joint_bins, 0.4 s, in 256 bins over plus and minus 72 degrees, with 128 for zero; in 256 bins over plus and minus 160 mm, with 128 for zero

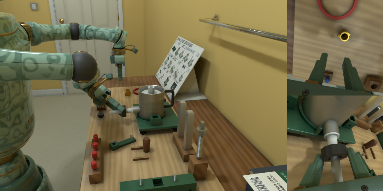R joints 95 -12 -117 89 104 -146 -36, 504 1 67, 71 -50 -50, 0 -70 71, 46. L joints 95 55 -86 99 121 -109 -101, 520 300 113, -1 0 -100, -1 -100 0, 30. Torso joints 250. Base. Camera 472 -819 485, 14 91 -39, 99 -15 -1

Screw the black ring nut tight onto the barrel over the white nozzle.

124 130 133 120 115 133 113 92 128 128 128 128 128 128 128 70 128 128 128 128
